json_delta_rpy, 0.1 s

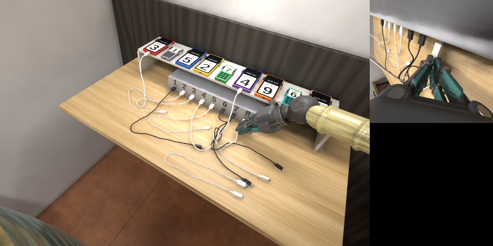R 717 -339 836, 24 60 -76, -27 -71 -65, 4. Camera 146 -172 1427, 68 7 -73, 16 -98 6

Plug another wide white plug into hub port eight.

{"arm": {"position": {"x": 1.6, "y": -1.4, "z": 0.0}, "grip": 0.00}}
